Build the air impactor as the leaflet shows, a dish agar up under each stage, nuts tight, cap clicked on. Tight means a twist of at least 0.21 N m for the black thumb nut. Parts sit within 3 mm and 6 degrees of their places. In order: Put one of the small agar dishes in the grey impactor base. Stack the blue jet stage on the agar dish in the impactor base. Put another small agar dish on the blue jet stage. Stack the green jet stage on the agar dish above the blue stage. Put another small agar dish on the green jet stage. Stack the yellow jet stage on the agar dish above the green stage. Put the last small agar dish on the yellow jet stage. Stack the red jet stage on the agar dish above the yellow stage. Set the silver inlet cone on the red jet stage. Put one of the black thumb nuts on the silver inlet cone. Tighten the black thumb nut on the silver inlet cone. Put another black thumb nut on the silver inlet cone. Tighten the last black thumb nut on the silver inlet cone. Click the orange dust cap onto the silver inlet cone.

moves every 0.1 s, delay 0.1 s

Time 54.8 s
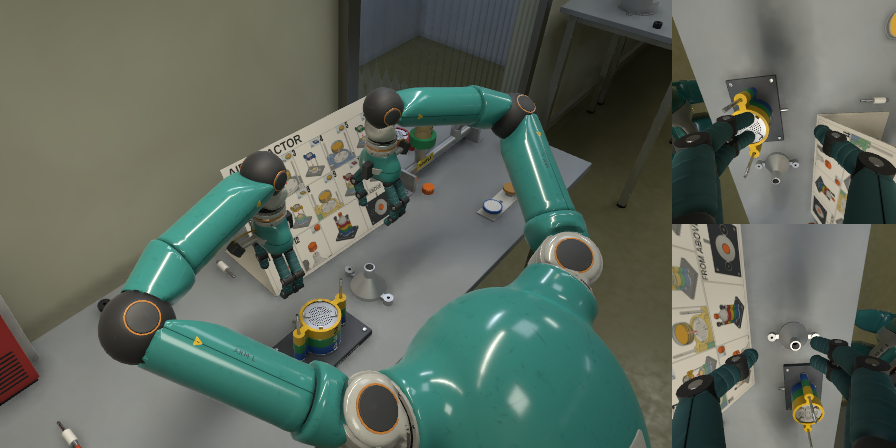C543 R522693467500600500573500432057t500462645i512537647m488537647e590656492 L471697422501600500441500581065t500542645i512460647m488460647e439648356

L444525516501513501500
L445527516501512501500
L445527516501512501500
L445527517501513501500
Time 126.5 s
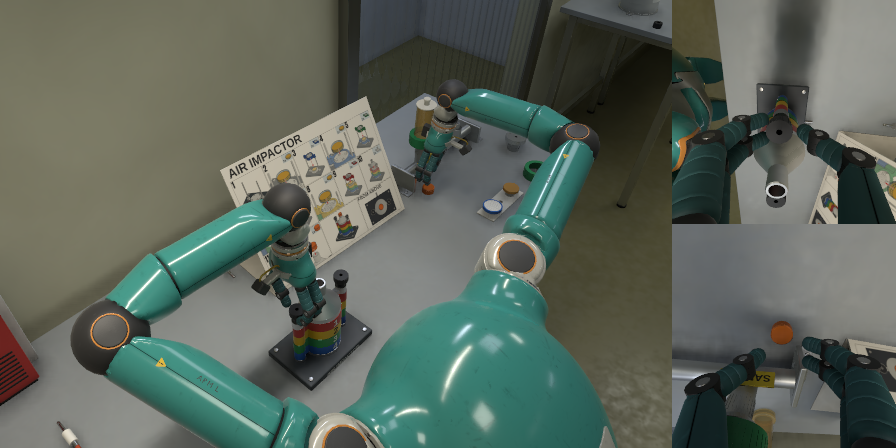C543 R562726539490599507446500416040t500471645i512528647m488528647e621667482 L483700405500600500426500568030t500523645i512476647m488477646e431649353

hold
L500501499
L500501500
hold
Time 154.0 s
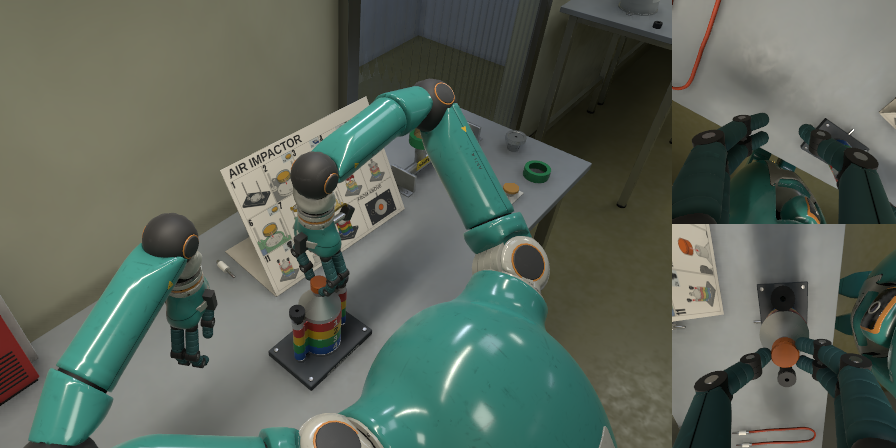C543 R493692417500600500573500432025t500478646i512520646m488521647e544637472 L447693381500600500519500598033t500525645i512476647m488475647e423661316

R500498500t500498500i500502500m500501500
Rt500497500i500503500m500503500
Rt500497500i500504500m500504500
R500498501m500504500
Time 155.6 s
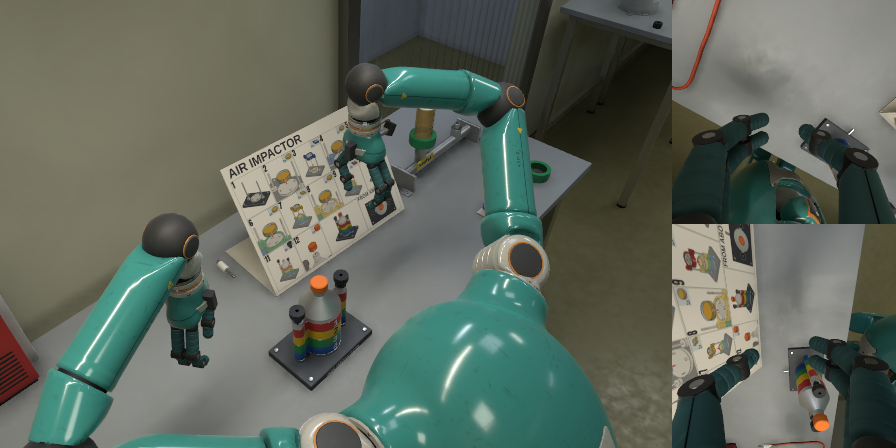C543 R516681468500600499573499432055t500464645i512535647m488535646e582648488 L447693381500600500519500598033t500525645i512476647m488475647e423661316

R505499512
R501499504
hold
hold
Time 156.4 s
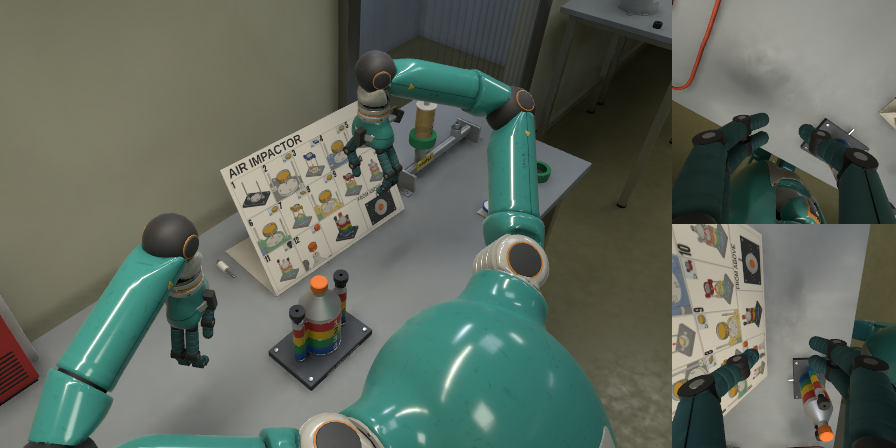C543 R519680475500600500573500432055t500464645i512535647m488535646e586650488 L447693381500600500519500598033t500525645i512476647m488475647e423661316

hold
hold
hold
hold
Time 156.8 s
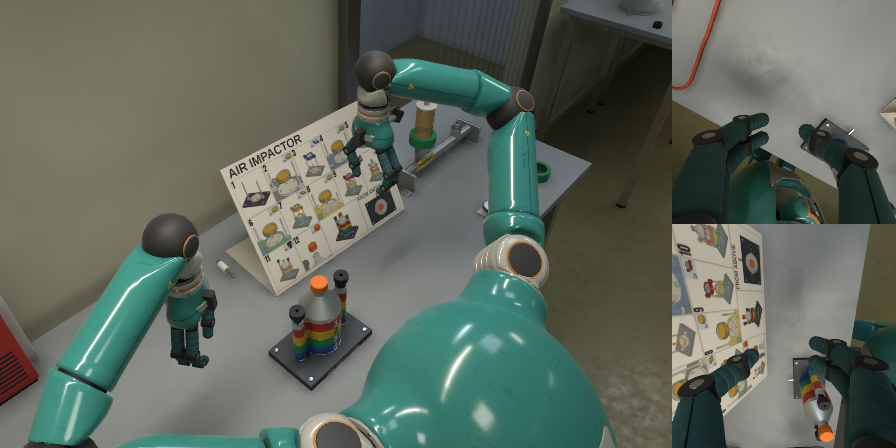C543 R519680475500600500573500432055t500464645i512535647m488535646e586650488 L447693381500600500519500598033t500525645i512476647m488475647e423661316

done
